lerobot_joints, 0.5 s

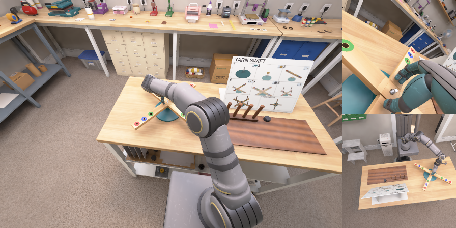R joints -30 42 15 72 -51 68 99, 536 263 93, 0 0 -100, 79 -61 0, 44, tips 13 11 104, 19 67 105, 6 68 105. Torso joints 518. Base. Head 8 52. Camera 14 170 643, 61 8 -79, 14 -99 0
{"j1.pos": -29.7, "j2.pos": 42.3, "j3.pos": 15.4, "j4.pos": 71.9, "j5.pos": -51.4, "j6.pos": 67.8, "j7.pos": 99.5, "grip.pos": 54, "thumb_x.pos": 12.9, "thumb_y.pos": 11.2, "thumb_z.pos": 104.3, "index_x.pos": 19.4, "index_y.pos": 67.4, "index_z.pos": 105.4, "middle_x.pos": 5.7, "middle_y.pos": 67.9, "middle_z.pos": 105.4, "t1.pos": 517.7, "forward.pos": 0.0, "left.pos": 0.0, "turn_left.pos": 0.0, "pan.pos": 8.0, "tilt.pos": 52.0}

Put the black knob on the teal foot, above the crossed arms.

{"j1.pos": -28.0, "j2.pos": 37.6, "j3.pos": 16.1, "j4.pos": 73.8, "j5.pos": -50.1, "j6.pos": 68.5, "j7.pos": 95.7, "grip.pos": 57, "thumb_x.pos": 13.0, "thumb_y.pos": 10.0, "thumb_z.pos": 104.3, "index_x.pos": 20.4, "index_y.pos": 68.5, "index_z.pos": 105.4, "middle_x.pos": 5.7, "middle_y.pos": 68.3, "middle_z.pos": 105.3, "t1.pos": 517.8, "forward.pos": 0.0, "left.pos": 0.0, "turn_left.pos": 0.0, "pan.pos": 8.0, "tilt.pos": 52.0}
